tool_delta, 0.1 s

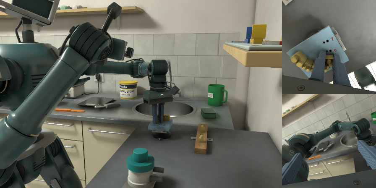R -88 18 683, 6 7 100, 97 23 -7, 110. L 65 310 920, -1 100 -1, -87 -1 -49, 15. Base. Camera 384, 0 22 98, 100 1 0

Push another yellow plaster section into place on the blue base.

R500500500 L500500500500500500515 B500500500
